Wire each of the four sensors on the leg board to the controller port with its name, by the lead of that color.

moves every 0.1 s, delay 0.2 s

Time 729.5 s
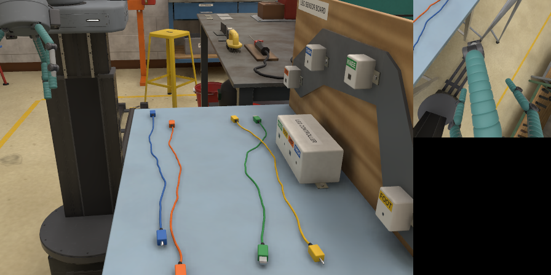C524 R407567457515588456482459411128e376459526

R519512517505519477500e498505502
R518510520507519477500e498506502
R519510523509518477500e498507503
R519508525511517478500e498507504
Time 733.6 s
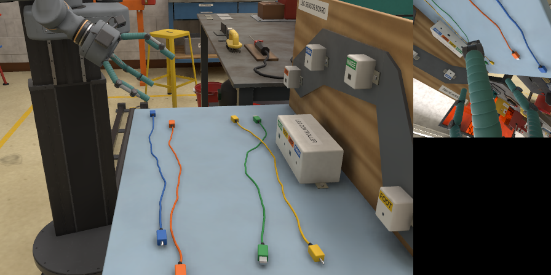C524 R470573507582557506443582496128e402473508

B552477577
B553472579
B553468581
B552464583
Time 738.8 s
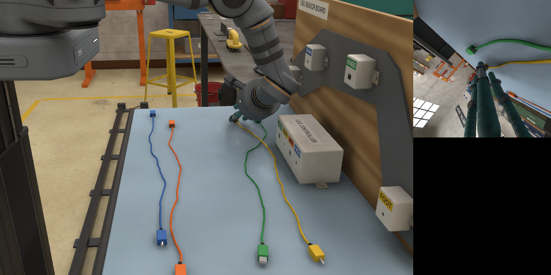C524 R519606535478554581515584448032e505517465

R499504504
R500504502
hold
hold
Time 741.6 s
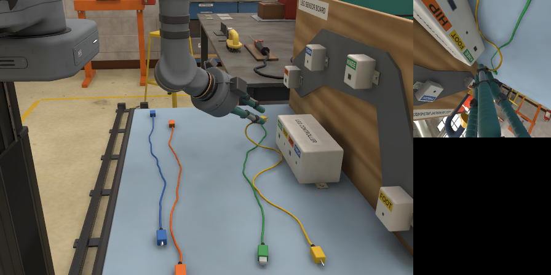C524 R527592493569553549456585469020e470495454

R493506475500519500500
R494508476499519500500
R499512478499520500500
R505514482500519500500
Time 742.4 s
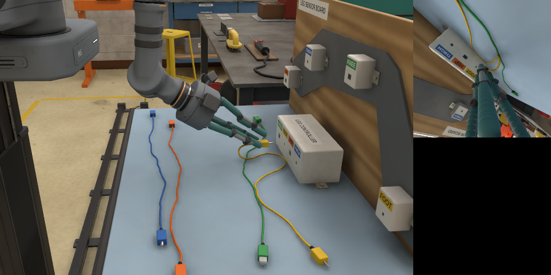C524 R527600477584554509447584495020e461502468

R507500501
R504500500
R502500501
R501500501
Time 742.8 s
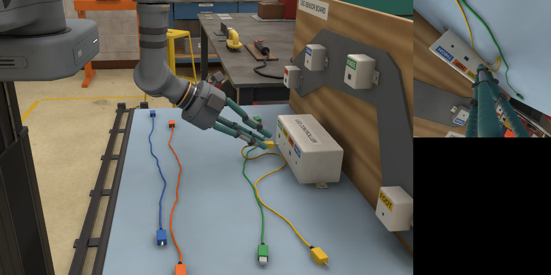C524 R530600477584554507446584496020e461502468

hold
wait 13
R501500500
R503500500499500500500
R505500501
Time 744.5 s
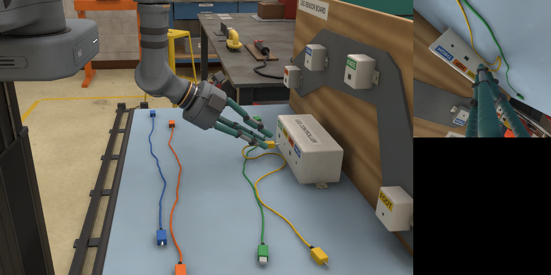C524 R530600478584554507446584496020e462502468

R506500501499501500500e504501503
R506500500e507499503
R505500500
R505500500
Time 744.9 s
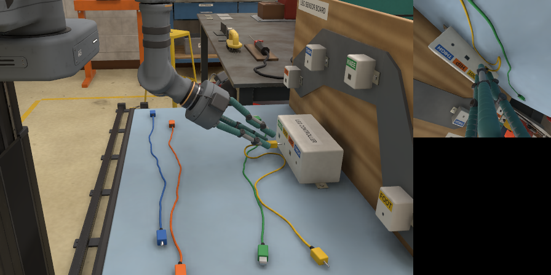C524 R532600478584554506446584495020e464502469

R506499501
R506499501
R508499501e506499500
R510499501e509500501
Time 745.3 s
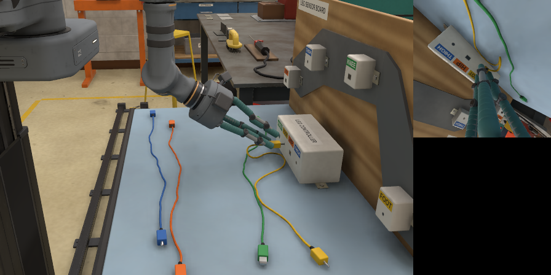C524 R533600478584554506446584495020e465502469

R511498502
R510498502
R512498502
R515497503
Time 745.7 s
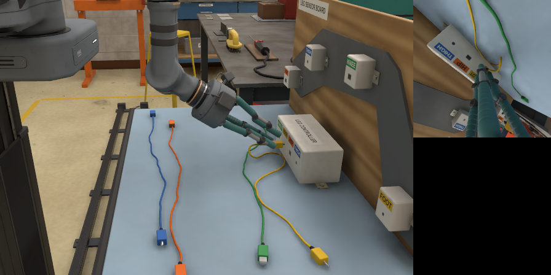C524 R535600478583555506445583495020e467501469

R517497503e509501500
R518497504
R520497504
R519496504
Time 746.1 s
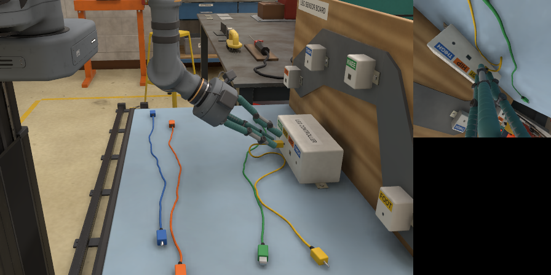C524 R536600478582557506444582495020e469500470

R502501500500500500500
hold
hold
hold
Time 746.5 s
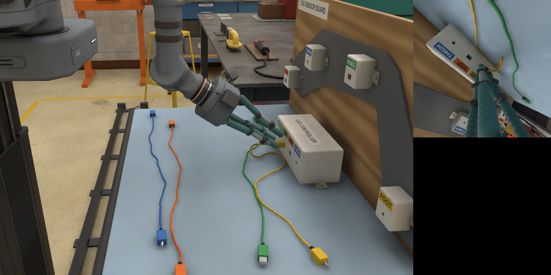C524 R536600479582557505443582495020e469500470

hold
hold
R500500500
R498500500
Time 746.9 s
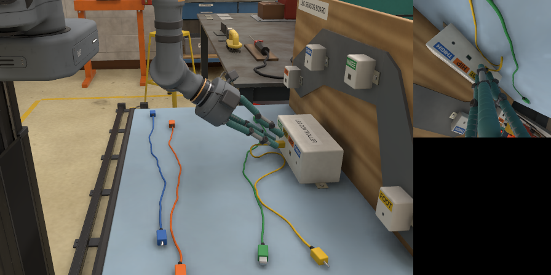C524 R536600479582557505443582495020e469500470

hold
R497500500
hold
hold
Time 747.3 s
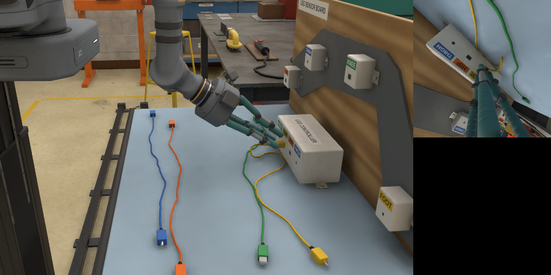C524 R536600479582557506444582495020e469500470

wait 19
R499500500
hold
hold
hold
R499500500500500500510
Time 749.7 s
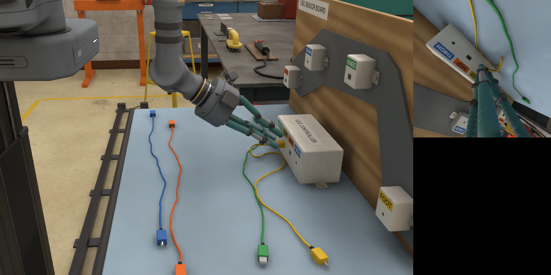C524 R536600479582557505444582495020e469500470

R499500500500500500508
hold
hold
hold
R498497500
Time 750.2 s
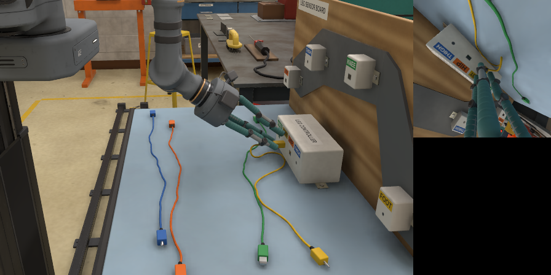C524 R536600479582557505444582495028e469500470

R495494500500499500504
R492488500500496501500
R490483501500492501500
R490479503500487501500
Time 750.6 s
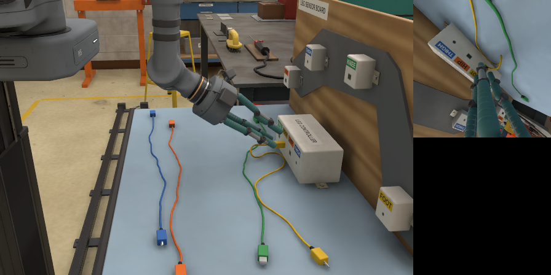C524 R534598479582557507443582494030e468499470

R490477506500483502500
R493477509500481502500
R496479513500480502500
R500483518500480502500
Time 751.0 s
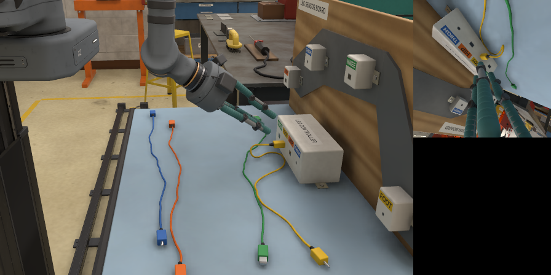C524 R530588481577559525445581480032e468486460

R503487523500480502500
R505492525499480502500
R506495525499481502500
R507498526500481502500
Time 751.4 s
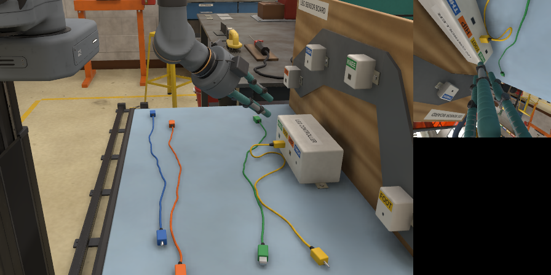C524 R530582490564561546451579463032e473479452

R507501526500481502500
R506504526499480501500
R505506525499480501500
R504507525499481501500
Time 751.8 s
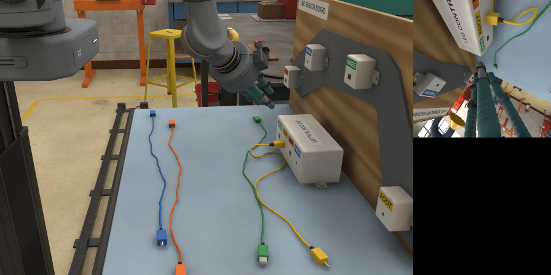C524 R534582501547563561462577449032e482479451

R503508525499481501500
R502510525498481501500
R501512524498481501500
R500514523498481501500
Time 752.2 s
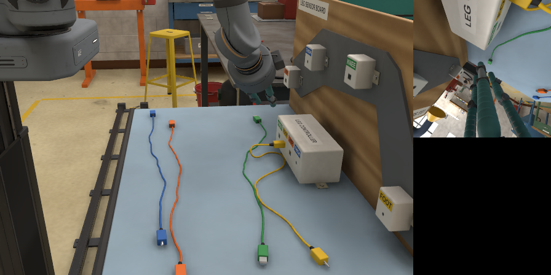C524 R535586512526565571477576439032e493484454

R499516521498481500500
R498519518499481500500
R498520515499482500500
R499517509498485500500
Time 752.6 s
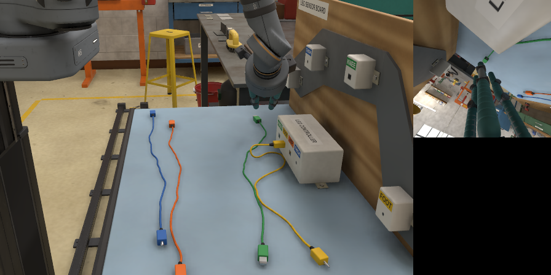C524 R535593522505567574495574433032e504492460

R499512505498490500500
R499507503499495500500
R499504503
R500502502
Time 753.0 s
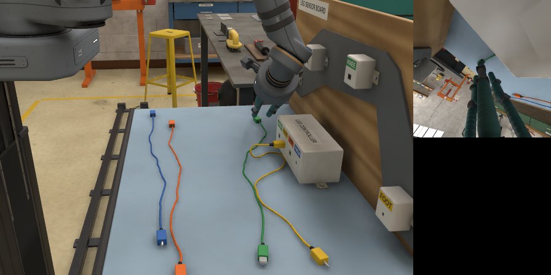C524 R535599525492569572506573432032e509499464

R500501501
hold
hold
hold
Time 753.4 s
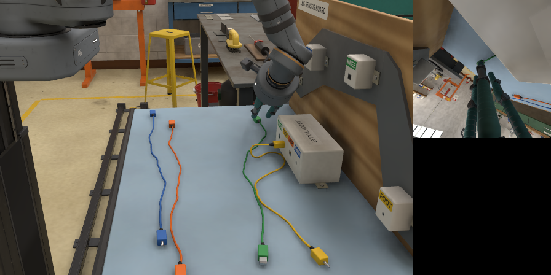C524 R535599525492569572507573432032e509500464

R500508511501501499500
R500515521501503499500e497515513
R500516523e497515515
R500513516500501499492e500513512
R500510510e500509508
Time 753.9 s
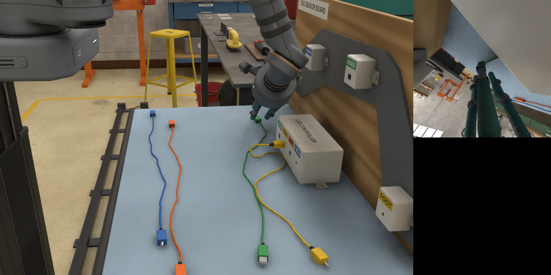C524 R535604531494568573505573432032e508505468

R500508506500501500468e499508504
R500505504
R499504501
R499504501
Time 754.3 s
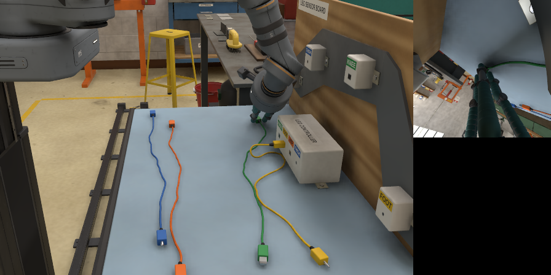C524 R535607535495568573505573432022e508508471

hold
hold
hold
R499501501
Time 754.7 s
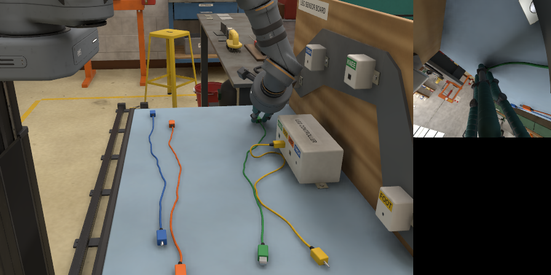C524 R535607535495568573505573432020e508508471

R499497501
R500489499499504500500
R502481496500509500500
R503478492500514500500
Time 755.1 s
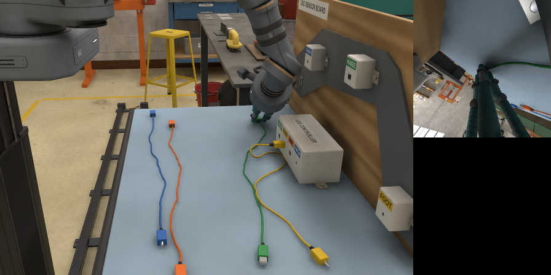C524 R535606535496568573505573432020e507505471

R505479488500517500500
R505482484500518500500
R504485481501518500500
R502489479501519500500e476486488
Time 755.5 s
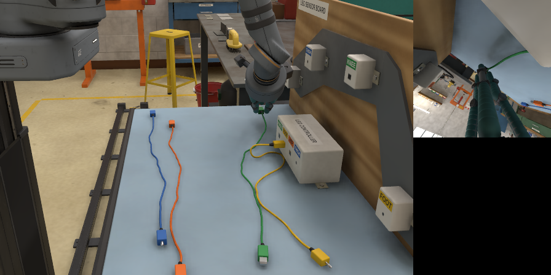C524 R537597531513569572489573432020e500494467

R500492478500519500500e474490490
R497494477500519500500e473490492
R496496476500519500500e474492493
R494499476500519500500
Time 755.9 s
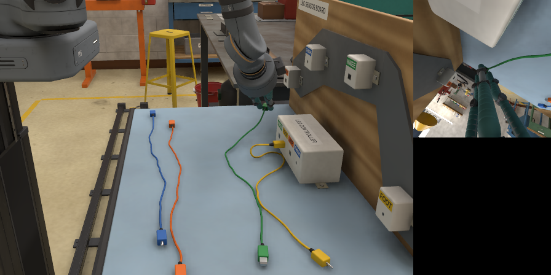C524 R537593522532568566471573439020e489488463

R493499477500519500500
R492500478500519500500
R491501478500519500500
R490503478500519500500
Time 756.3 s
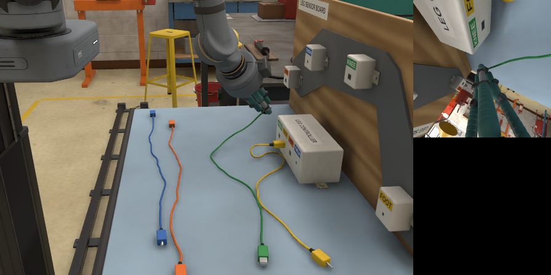C524 R534592512548568556456573448020e481487462

R489504479500519500500
R488504479500520500500
R488505479500520500500
R488507480499519500500
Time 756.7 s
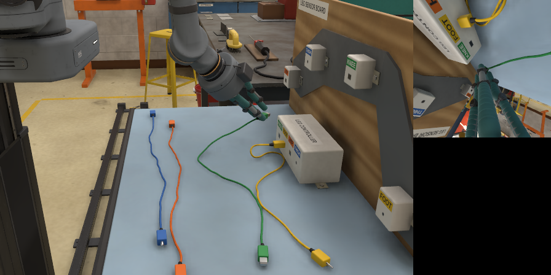C524 R529593502563568538442574465020e469486467

R490509480499519500500e489507520
R497512483500519500500
R503515486500519500500e505512525
R507512492500515500500e507510521
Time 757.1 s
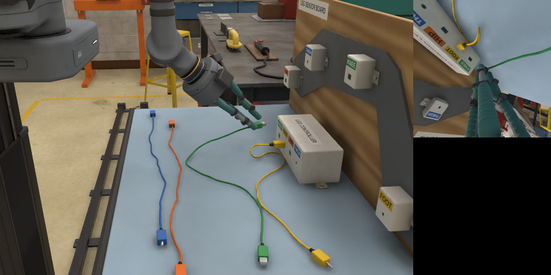C524 R524596493571568519434573483020e464489474

R509507498499511500500
R508503501500506500500
R508500501
R507500500
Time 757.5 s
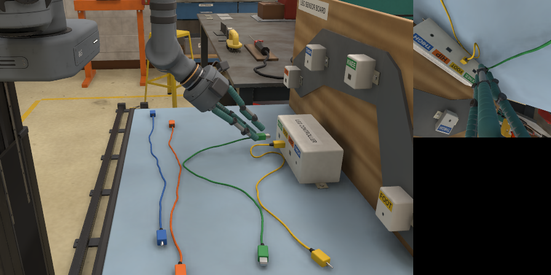C524 R527601491573568504432573496020e466492481

R505500501
hold
hold
hold
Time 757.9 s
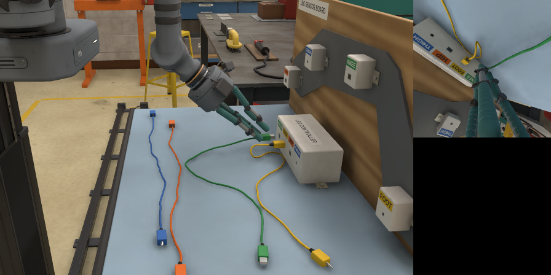C524 R529601491573568504432573497020e468493480

hold
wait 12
R501500500500501500500
R503499500499505500500
R505498499499508500500
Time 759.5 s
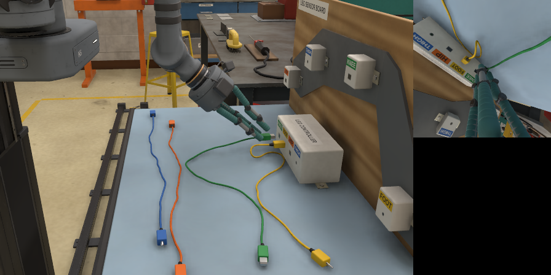C524 R529601491573568504432573497020e468493480

R505498500500508500500
R505499500
R506499500
R506500501500500500500
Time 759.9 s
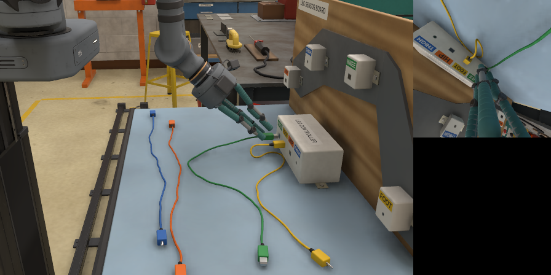C524 R531600491573568497432573503020e468492483

R506500501
R507500501
R508500501
R510499501
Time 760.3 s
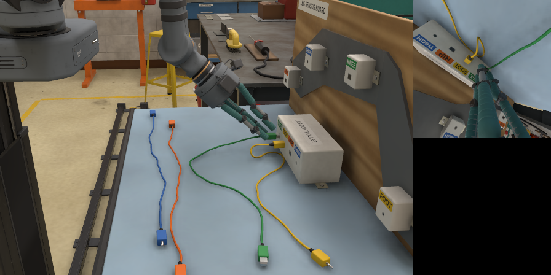C524 R533600491573569496431573504020e469492483

R510499502
R512499502
R514499502500500498500
R516498502
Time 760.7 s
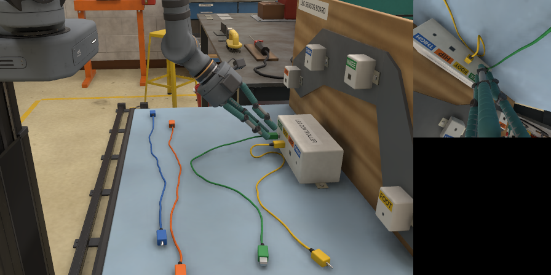C524 R534600491571570496430572503020e471492483

R517498502
R502502500500500500500
hold
hold
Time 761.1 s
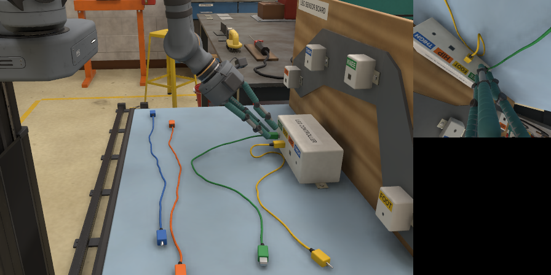C524 R534600492570571496429570504020e471491483

hold
hold
hold
hold
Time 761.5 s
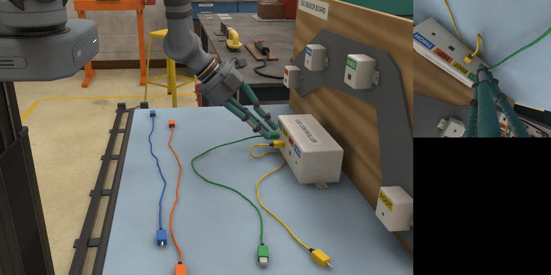C524 R534600492571571496429571504020e471491483

R500501499
R499501499
R498501499
hold
hold
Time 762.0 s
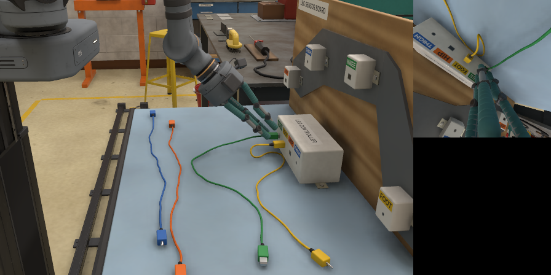C524 R534600492571570496430571503020e471491483

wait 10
R498501499500500501510
R498501499500500501506
hold
hold
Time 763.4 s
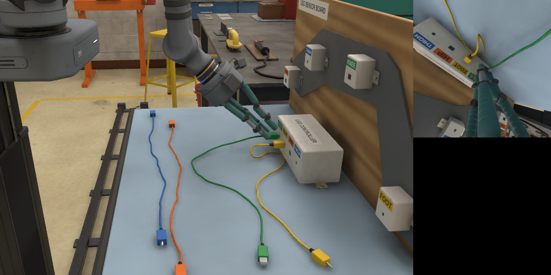C524 R534600491571570496430571503022e471491483

R499501500500498497500
R496503499500494492500
R493504498500491488500
R492504499501490487500
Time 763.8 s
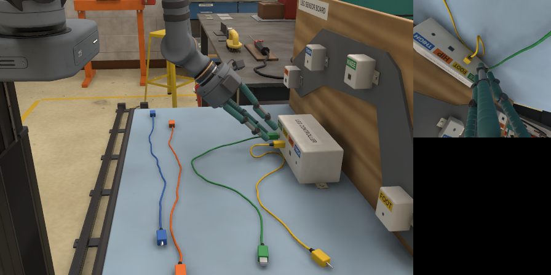C524 R533601491574567499433574500026e469494483

R494504500501492490474
R499503501501496495500
R502501501
hold
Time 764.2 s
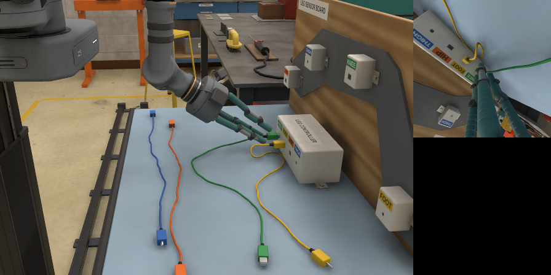C524 R531602491583555508445583495020e465503481

hold
hold
R502500499
R506500499
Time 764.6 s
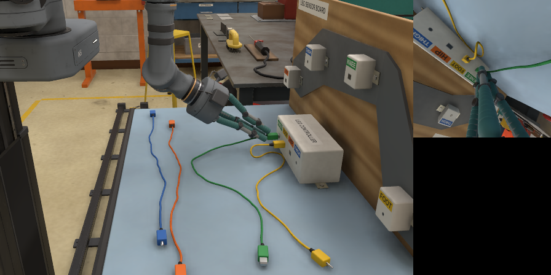C524 R531602491583555508445583495009e465503480

R510499500
R512499500
R515499501
R517499501500501498500
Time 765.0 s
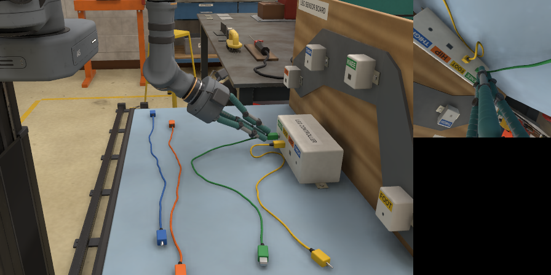C524 R531602491582557508444582494009e466502480

R518499501
hold
hold
hold
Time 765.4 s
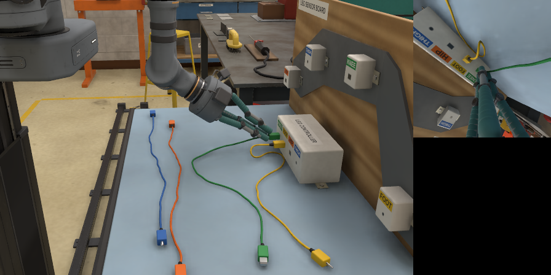C524 R532602491582557507444582494009e467502480

hold
hold
R506500501
R500501500
R498501499
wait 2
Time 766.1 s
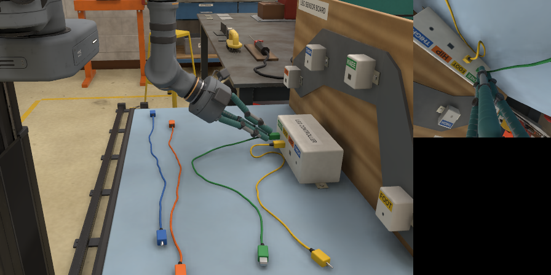C524 R532602491583555507445583495009e466503480

R500500500500500500500
hold
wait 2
R500500500500500500519
hold
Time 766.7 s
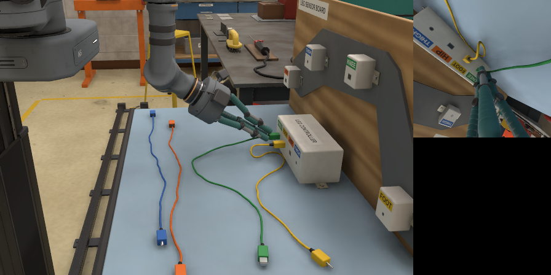C524 R532602491583555508446584495009e466503480

hold
hold
hold
hold
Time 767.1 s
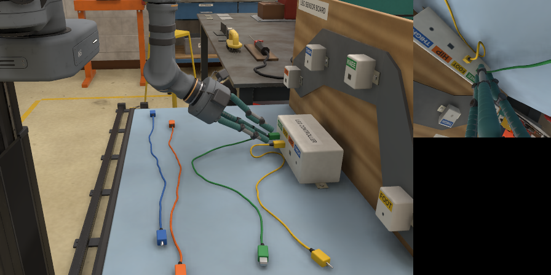C524 R532602491583555508446584495028e466503480

R499499500
R497495500
R494489499500500501504
R491476494500504501500
R491463489500508500500
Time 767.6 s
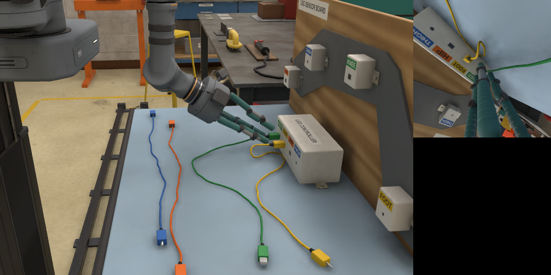C524 R531601491583555508445584495028e465501480

R494458480500513500500
R499459469499517500500e502459505
R503468459499519500500
R506477452499520499500
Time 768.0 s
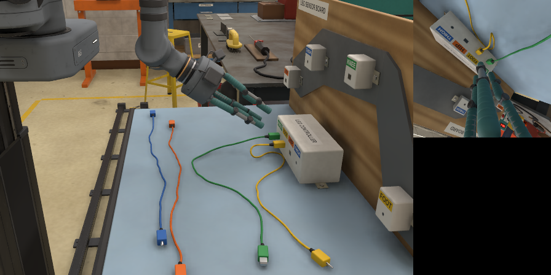C524 R528587486583555499445583501032e460488480

R501485447499520499500
R496491445499520499500
R493498446499519499500
R489502447500519500500
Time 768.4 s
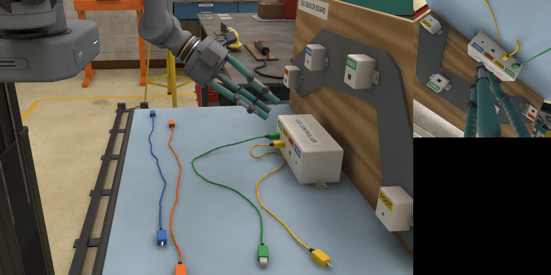C524 R529576463579555473448583518032e464477475

R484504448500519500500
R480506450499519500500
R476508452499519500500
R474509454499519500500
